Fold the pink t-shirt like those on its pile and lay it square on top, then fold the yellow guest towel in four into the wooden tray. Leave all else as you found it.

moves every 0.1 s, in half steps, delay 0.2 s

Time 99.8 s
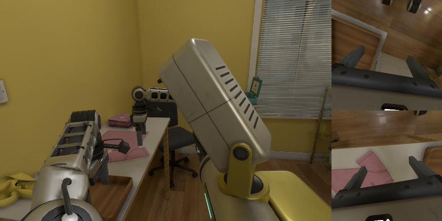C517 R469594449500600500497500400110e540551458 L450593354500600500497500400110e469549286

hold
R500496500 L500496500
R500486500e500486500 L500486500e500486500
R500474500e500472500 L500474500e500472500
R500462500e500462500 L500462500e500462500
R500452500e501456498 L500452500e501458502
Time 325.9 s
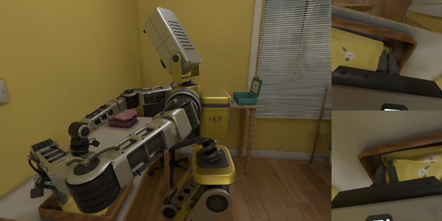C517 R410620407490599486598507483020e454551473 L406620382497599516402494517020e462559327

R498492499 L496492501
R496488499499500502504 L496488501499500502504
R496484501 L498484501e498488499
R498482501501500502503 L498480501501500502500
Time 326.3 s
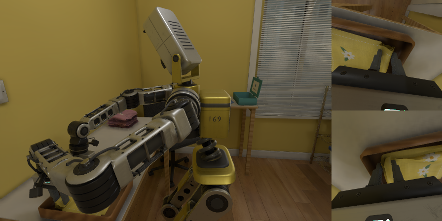C517 R409618407490599486598507482029e454550473 L405619382496598517402493517029e462559327

R500478500501500502500 L498478499
R501474498501500502500 L500474500501500502504
R498468499499500504500 L500468500
R499464502499500504503 L500464500499500504500
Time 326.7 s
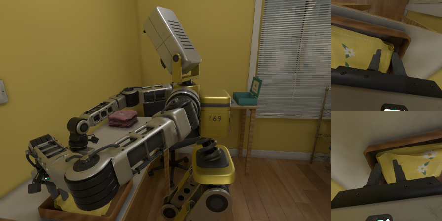C517 R409614407488598487598509482032e454547474 L404614382494598517402491517033e463556326

R499464502501500502500 L499462502501500504500
R500462500501500502500 L500462500501500502504
R503462497501500502500 L502464499501500502500
R506462500501500502503e502470507 L507462498
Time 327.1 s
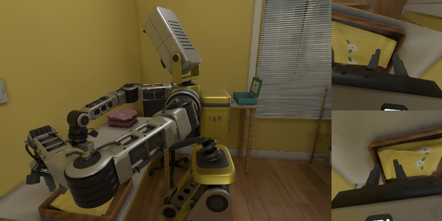C517 R409606407486598487598512482035e453542475 L404606383491598518402488517037e463554325

R511462497501500502500e503468505 L511460497499500504500
R515460498501500504500 L515458498501500504500
R520458495 L520458497
R522456496499500502500 L522458496501500502503
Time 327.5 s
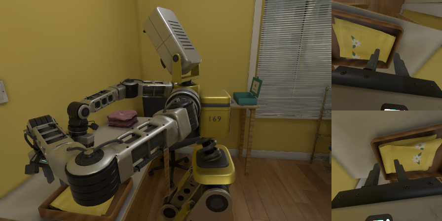C517 R410598406483598488597514482038e454536477 L406597382489598518403486517037e465551323

R526456495501500502500 L524456494
R526458495501500504503 L526458495499500502500
R516474496 L518474497499502502500
R504492499
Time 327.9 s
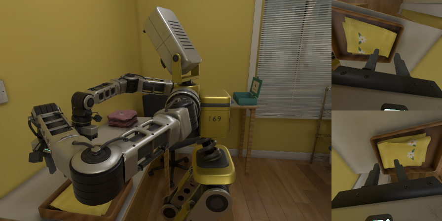C517 R416588405481597488597517482038e454529479 L411588381487597518403484517040e469548321

L500500500500500500500
R500500500
L500500500
hold
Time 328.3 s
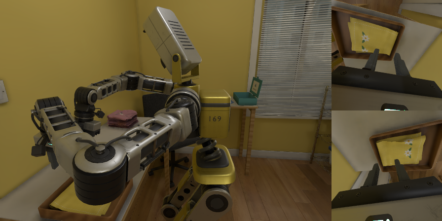C517 R417586405480597488597517482041e454529479 L413586381486597518403483518040e469548320

hold
R512494532498512499505e498484535 L503494497500498500505
R524486567498526499511e501468571 L509486492498494499511
R528482583496530499500e504466582 L510480493498494501500
R529482581497530497505 L510482493498494501506
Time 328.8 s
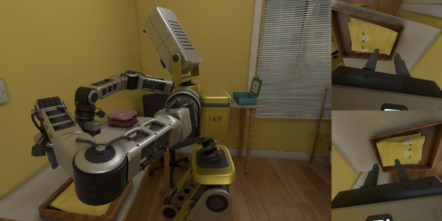C517 R419584412479597489595517473052e454525487 L414584380486597517403483516051e470548320

R529482579499532498500 L509484490498494501500
R529484579499532498506 L509484490498494501506
R529484579497530497500 L511482491498494499500
R529482581497530497506e527478572 L510482493498494499506
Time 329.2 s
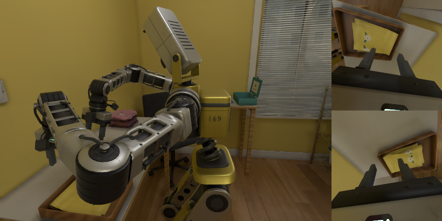C517 R425581428478597491587516454063e457520504 L415581379484598515402482512063e472546319

R529482581498532499500 L509482492498494501500
R529484579499532498506 L509484490498494501506
R529484579497530497500 L509484490498494499500
R529482579497530497506 L510484493498494499506
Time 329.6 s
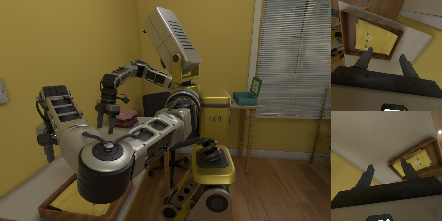C517 R432577447477597494572513432075e463516520 L418577376483598513402482507075e473545318

R529482579498530499500e546488563 L510482493498494501500
R530482577498530499506e551488562 L509482492498494501505
R530484577499530498500e551496560 L509484490498494499500
R528484579499530498506e556502560 L509484490498494499506
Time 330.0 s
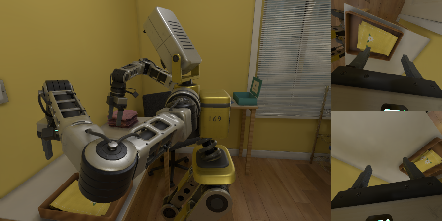C517 R437573463476597496558511419087e473514535 L420573375482598511402481503086e474544318

R528484579497530497500e560506559 L511482491498494501500
R529482579497530497505 L510482493498494501506
R529482579499530498500 L510484493498494499500
R528484579499530498506 L509484490498494499506
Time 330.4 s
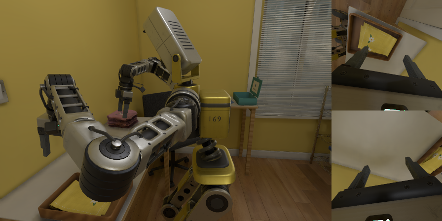C517 R443570480477597499538508408098e486515548 L422569373481598508402481499098e475543317

R528484579498530499500 L509484490498492501500
R530482577498532499506 L509484492498494501506
R530482577496532499500 L509482492498494501500
R525484572497528497500 L509484492498494499500
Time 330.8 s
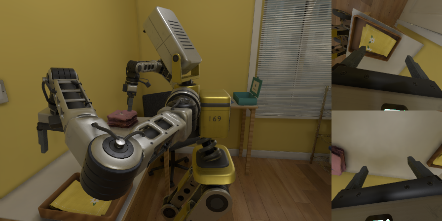C517 R450565500478598502512505401110e500521559 L425565371480598506402480494110e476542317

R516490546499516498500e538512513 L507490496498496499500
hold
hold
hold
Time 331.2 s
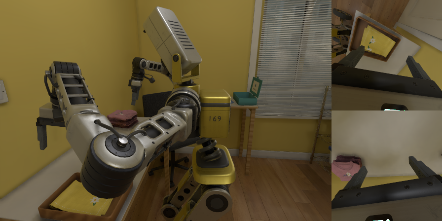C517 R454563510480598503499503400110e509524563 L426563370480598504402480491110e476542316

hold
hold
hold
hold
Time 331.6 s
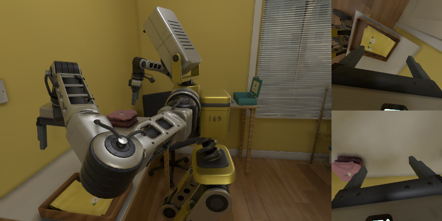C517 R454563510480598503499503400110e509524562 L426563370480598504402480491110e476542316

hold
hold
hold
hold
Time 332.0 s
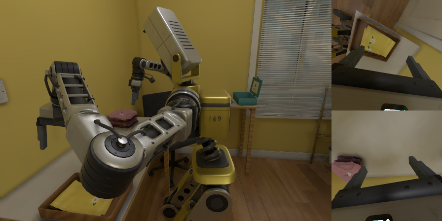C517 R454563510480598503499503400110e509524562 L426563370480598504402480491110e476542317

hold
hold
hold
hold
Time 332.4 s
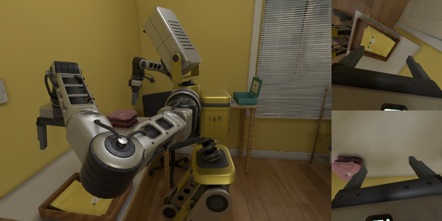C517 R454563510480598503499503400110e509524562 L426563370480598504402480491110e476542317

done
